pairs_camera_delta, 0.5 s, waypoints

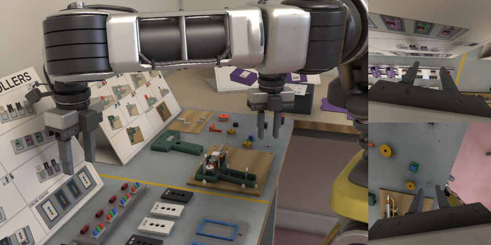R 222 29 1175, 1 93 36, 99 -5 12, 30. L -210 79 891, 1 93 36, 49 -32 81, 52. Base. Camera 495, -1 -93 -36

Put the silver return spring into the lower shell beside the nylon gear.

R: position x=+3 y=+22 z=+12 rotation rx=+0.3 ry=-7.0 rz=-2.4 | L: position x=+0 y=+0 z=+0 | base forward=+0 left=+0 turn_left=+0.0
